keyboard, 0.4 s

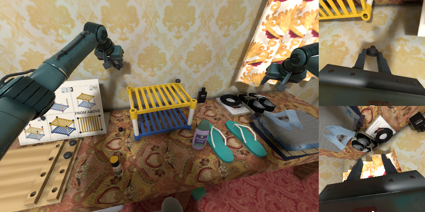R 517 277 540, 26 77 59, -91 -1 42, 52. L -214 230 656, 6 77 64, -100 0 9, 30. Base. Camera 562, 0 60 80, 100 0 0

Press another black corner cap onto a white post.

L> d28 f59 s7 q1 x30
